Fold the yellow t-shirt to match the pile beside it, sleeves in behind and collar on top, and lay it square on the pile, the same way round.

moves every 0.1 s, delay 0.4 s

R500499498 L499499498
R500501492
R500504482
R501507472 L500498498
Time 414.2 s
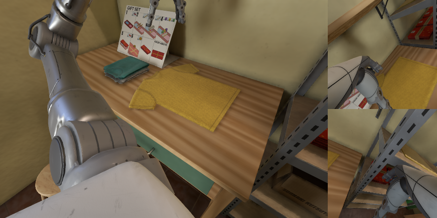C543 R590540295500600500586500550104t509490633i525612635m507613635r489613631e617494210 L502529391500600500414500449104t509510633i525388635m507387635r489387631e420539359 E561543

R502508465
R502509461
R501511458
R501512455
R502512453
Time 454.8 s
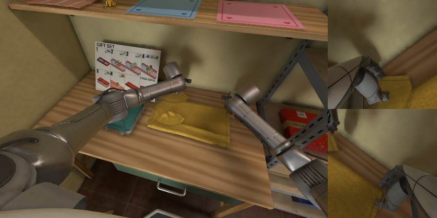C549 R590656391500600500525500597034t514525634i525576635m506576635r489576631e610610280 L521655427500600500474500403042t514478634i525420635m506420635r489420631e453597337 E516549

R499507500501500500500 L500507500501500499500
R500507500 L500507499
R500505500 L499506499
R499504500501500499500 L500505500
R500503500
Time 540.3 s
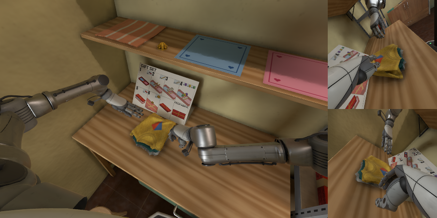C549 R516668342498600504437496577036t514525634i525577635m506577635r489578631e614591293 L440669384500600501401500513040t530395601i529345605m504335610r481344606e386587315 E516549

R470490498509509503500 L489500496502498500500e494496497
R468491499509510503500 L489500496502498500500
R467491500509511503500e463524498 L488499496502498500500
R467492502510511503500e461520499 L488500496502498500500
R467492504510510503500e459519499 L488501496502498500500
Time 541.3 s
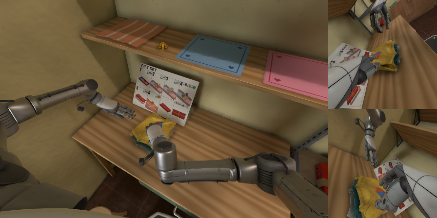C549 R485658343494594534468466588040t514523634i525579635m506579635r489579631e587616289 L428670382500600508400500506040t530395601i529345605m504335610r481344606e378585308 E516549

R474497509508508503500e462496506 L491500496502498500500
R477497509507508503500e464492508 L492500497
R479497508506507502500e466494504 L493500497501499500500
R482497507506506502500e469496500 L493499497502498500500
R487498505505504502500 L494499497
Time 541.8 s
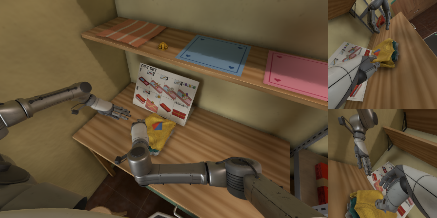C549 R469656348495587549486451586040t514523634i525579635m506579635r489579631e565621287 L422671380500599512400500503040t530395601i529345605m504335610r481344606e374583303 E516549

R494498502
hold
R501499499500500500500
hold
hold
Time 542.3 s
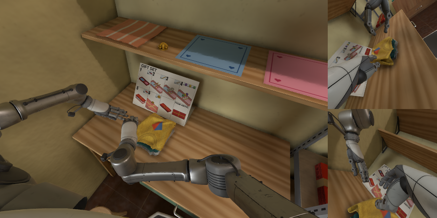C549 R460655353498582557497443582040t514523634i525579635m506579635r489579631e550619288 L418672380500599514400500500040t530395601i529345605m504335610r481344606e372582301 E516549

hold
hold
L501500500
hold
hold
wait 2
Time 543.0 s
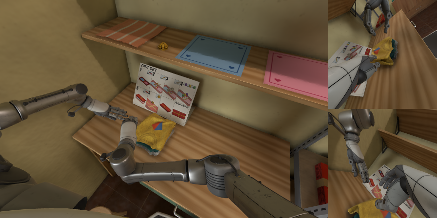C549 R460655353498582557497443582040t514523634i525579635m506579635r489579631e549619288 L418672380500599514400500500040t530395601i529345605m504335610r481344606e372582301 E516549

R501502499e498503500 L501501498e502506501
R501508499e498509500 L501508498e502512501
R501516499e498516500 L501516499e502520502
R501522499e497521500 L500522500e503525502
R501526499e497523499 L501526499e504527502
R501525498e497522499 L501524498e503526502
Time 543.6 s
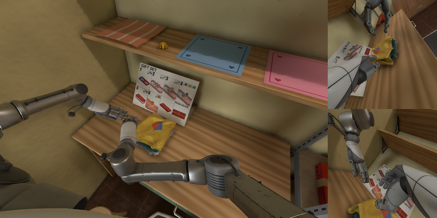C549 R460655353498582557497443582040t514523634i525579635m506579635r489579631e549619288 L418672380500599514400500500040t530395601i529345605m504335610r481344606e373582301 E516549

R500521498e497521500 L501520498e502524502
R501520498e497521500 L501520498e502524502
R501519499e498520501 L501519499e502523502
R501519499e498520501 L501519499e502522502
R501520499e498520501 L501519499e502523502
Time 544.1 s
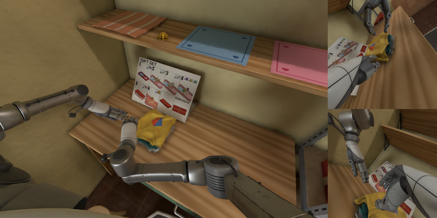C549 R460657352498582557497443582040t514523634i525579635m506579635r489579631e548618287 L418674380500599514400500500040t530395601i529345605m504335610r481344606e373583301 E516549

R501519499e498520500 L501519498e502523501
R501514499e498519502 L501515498e500520501
R500507498e498513503 L501507499e500513501
Le501506502
R501499499
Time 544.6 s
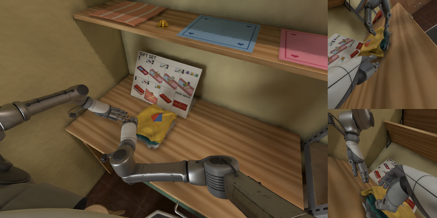C549 R460657353498582557497443582040t514523634i525579635m506579635r489579631e548618287 L418674380500599514400500500040t530395601i529345605m504335610r481344606e373583301 E516549

hold
hold
R502501500
R503504501
R504505502
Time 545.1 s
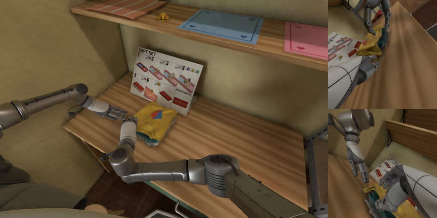C549 R460655353498582557497443582040t514523634i525579635m506579635r489579631e549619288 L418672380500599514400500500040t530395601i529345605m504335610r481344606e373583301 E516549

R504505503
R504504504
R505503504
R505502505
R504500506
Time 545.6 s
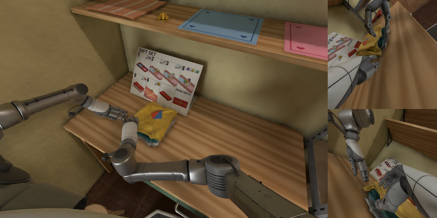C549 R461657354498582557497443582040t514523634i525579635m506579635r489579631e549619288 L418672380500599514400500500040t530395601i529345605m504335610r481344606e373583301 E516549

R504499506
R504499505
R504498504
R503497504
R503497504e499494507
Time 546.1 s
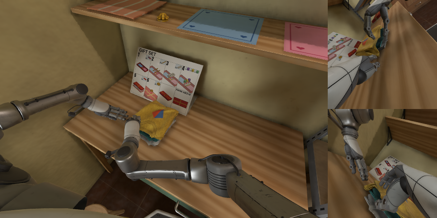C549 R463658357498582557497443582040t514522634i525579635m506579635r489579631e550619288 L418672380500599514400500500040t530395601i529345605m504335610r481344606e373583301 E516549

R503497503e500492509
Rt500501499e499494506
hold
hold
hold
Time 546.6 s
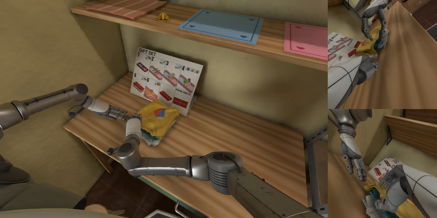C549 R464658360498582557497443582040t514522634i525579635m506579635r489579631e551618290 L418672380500599514400500500040t530395601i529345605m504335610r481344606e373583301 E516549

R500496498499500500500t500500501
R500493498498500500500
R501493501496500500500e500494506
R502496504493500500500e499490510
R501497506491500500500e499484515
R501498508489500500500e499480517
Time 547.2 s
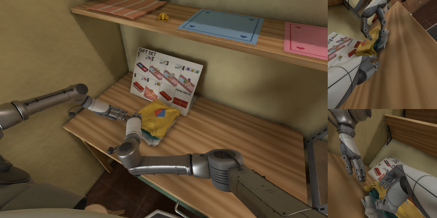C549 R464657360498582557497443582039t514523634i525579635m506579635r489579631e551616291 L418672380500599514400500500040t530395601i529345605m504335610r481344606e373583301 E516549

R502497510488500500500e498477519
R502497510487500500500e498475519
R502496509487500500500e497475518
R501496508488500500500e496475516
R502497507490500500500e496478514
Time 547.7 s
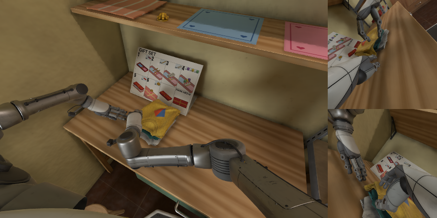C549 R464656363498590543497456590039t514523634i525579635m506579635r489579631e552610297 L418672380500599514400500500040t530395601i529345605m504335610r481344606e373583301 E516549

R502498507491500500500e495482511
R502501506493500500500e495487507
R501503504495500500500e494489505
R501504502e495491504
R501503500499500500500e496493503
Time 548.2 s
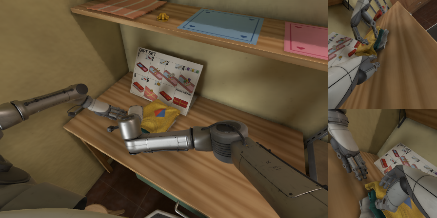C549 R465655367499597524497476597039t514523634i525579635m506579635r489579631e551598306 L418672380500599514400500500040t530395601i529345605m504335610r481344606e373583301 E516549

R501501499
hold
hold
R501499497t501504500i500497500m500496500r500496500
R501500496t501506500i500495500m500495500r500495500
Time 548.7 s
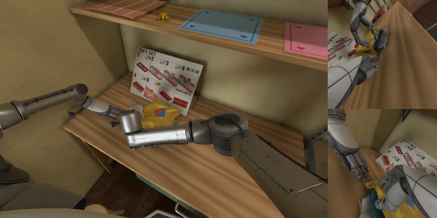C549 R465658369499598517497483598039t514523634i525579635m506579635r489579631e550593308 L418672380500599514400500500040t530395601i529345605m504335610r481344606e373583301 E516549

R501500496m500495500r500495500
R501499496t501505500i500495500m500495500r500495500
R501499496t501505500i500495500m500495500r500495500
R501500496i500495500m500495500r500495500
R501500496t501504500i500495500m500494500r500495500
R501499496t501504500i500495500m500494500r500495500
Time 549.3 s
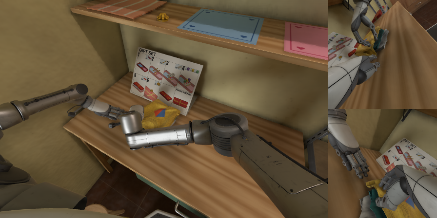C549 R465658368499598517496483598029t515529634i525574635m506574636r489574631e550593308 L418672380500599514400500500040t530395601i529345605m504335610r481344606e373583301 E516549

R501499496t501505500i500495500m500494500r500495500
R500500496t501505500i500495500m500494500r500494500
R500500495t501505500i500495500m500494500r500494500
Rt501505500i500495500m500494500r500494500
R501499497t501505500i500494500m500494499r500494500
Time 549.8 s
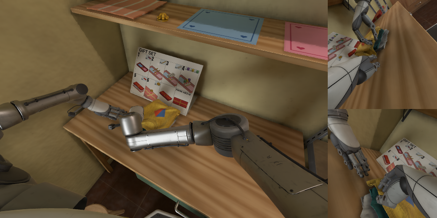C549 R465658366499598517496483598015t516535634i525567636m506566636r489567632e551593308 L418672380500599514400500500040t530395601i529345605m504335610r481344606e373583301 E516549

Rt501505500i500494500m500494499r500494499
Rt501505500i500494500m500494500r500494499
Rt501506500i500493499m500494500r500494499
Rt501508499i500493498
Rt501511497i499493498m500495498
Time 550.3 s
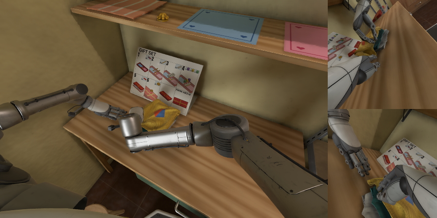C549 R465658365499598517496483598001t517541635i525559636m506558636r489558632e551594308 L418672380500599514400500500040t530395601i529345605m504335610r481344606e373583301 E516549

Rt503524491i497489495m499491495
Rt505535483i495483492m499487493
Rt505538480i494480490m498486492
Rt504535482
Rt504534482i494477489m498493496
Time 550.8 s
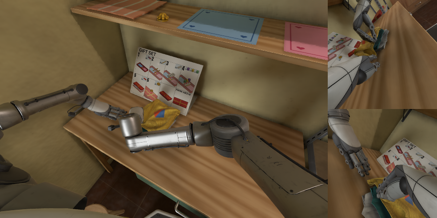C549 R465658365499598517496483598000t517544636i526553635m507555637r489553631e551594308 L418672380500599514400500500040t530395601i529345605m504335610r481344606e373583301 E516549

Rt504534482
R501496498501500500500t504534482
R501493498t504534482
R502491499502500500500t504534482
R502489499502500500500t504534482
R501488499503500500500t504534482
R501488499503500500500t504534482e499493504
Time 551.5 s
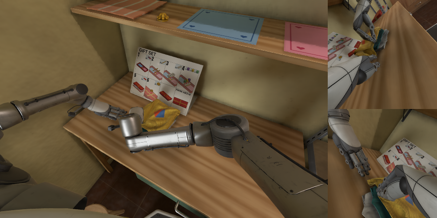C549 R465658365499598518496482598000t518548634i526555636m508549634r489552631e551594308 L418672380500599514400500500040t530395601i529345605m504335610r481344606e373583301 E516549

R501489498502500500500t504534482e499489506
R502490498502500500500t504534482e499488506
R502491499t504534482e499488506
R501493499501500500500t504534482e498489505
R501496499t504534482
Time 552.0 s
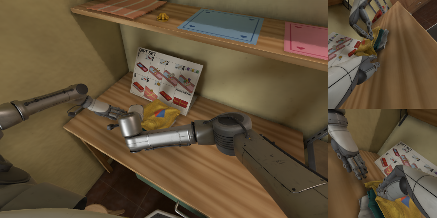C549 R465653365499598522496478598000t518548634i526555636m508549634r489552631e553592309 L418672380500599514400500500040t530395601i529345605m504335610r481344606e372583301 E516549

Rt504534482
Rt504534482
Rt504534482
R501498498501500500500t504534482
R501495499502500500500t504534482 L502500501500501500500
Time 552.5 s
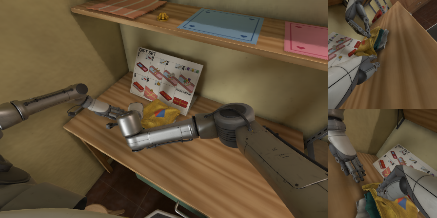C549 R466649365499597524497476597000t518548634i526555636m508549634r489552631e553586312 L418672380500599514400500500040t530395601i529345605m504335610r481344606e372583301 E516549

R502492500503500500500t504534482 L503500503499502500500
R503490501504500500500t504534482 L504501505499502500500
R503489501504500500500t504534482 L505502506499502500500
R503488501504500500500t504534482 L506502507499503500500
R503487501505500500500t504534482 L505502508499503500500
R504487501505500500500t504534482 L506502508499503500500
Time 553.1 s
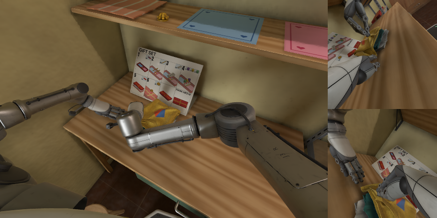C549 R466647366499596527497473596000t518548634i526555636m508549634r489552631e554586312 L419672381500599513400500502040t530395601i529345605m504335610r481344606e374584302 E516549

R504487501505500500500t504534482e502493503 L505502507498503501500
R504488501505500500500t504534482 L506502507
R503489500504500500500t504534482 L505502507499502501500
R502491500504500500500t504534482 L505501505499502500500
R502493500503500500500t500498500i499500499m499506501r500503500 L503500504500502500500
